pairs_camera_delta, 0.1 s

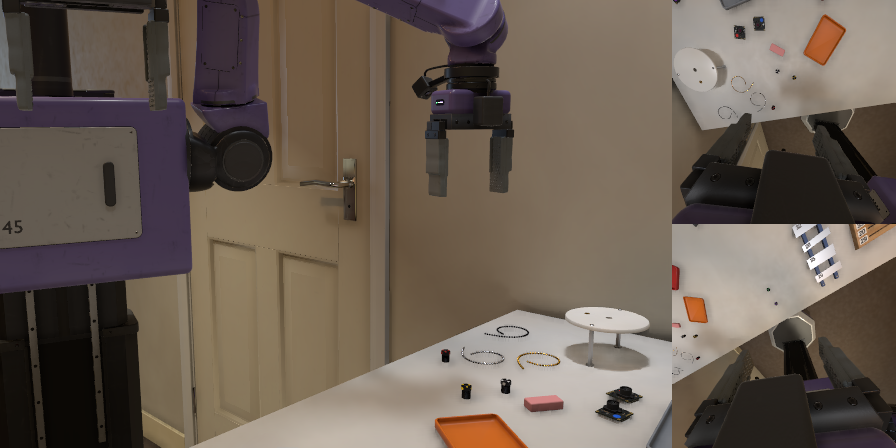R -204 -108 539, 1 99 15, -90 7 -43, 94. L 176 -51 847, 1 99 15, -90 7 -42, 89. Base. Camera 1156, -1 -99 -15

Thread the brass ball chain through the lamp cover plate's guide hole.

R: position x=+0 y=-1 z=+1 rotation rx=-0.1 ry=+0.0 rz=+0.0 | L: position x=+22 y=+18 z=+16 rotation rx=+0.0 ry=+2.5 rz=+0.4 grip=-11 | base forward=+0 left=+0 turn_left=+0.0
